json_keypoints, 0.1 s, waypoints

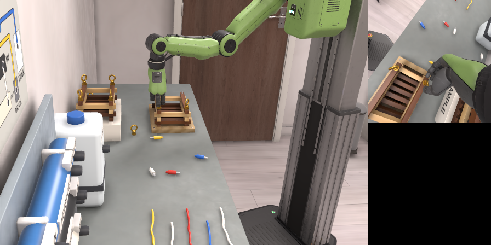R 590 -157 137, -23 -53 -82, 30 76 -57, 24, tips 15 27 125, 23 66 126, 6 67 125, -10 40 66. Base. Camera 1180 1280 784, -39 -81 -43, -91 42 5
{"arm": {"points": [617.2, -94.1, 235.8, 583.5, -174.0, 150.0, 596.8, -140.4, 124.8], "thumb": [15.2, 27.2, 124.9], "index": [23.4, 66.0, 125.6], "middle": [6.4, 66.5, 125.5], "ring": [-10.0, 40.0, 65.8]}, "base": [0.0, 0.0, 0.000]}

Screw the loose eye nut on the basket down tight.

{"arm": {"points": [561.1, -96.4, 236.9, 587.5, -178.3, 150.2, 576.9, -142.6, 125.0], "thumb": [15.3, 27.3, 124.9], "middle": [6.4, 66.4, 125.4], "ring": [-10.0, 40.1, 65.6]}}
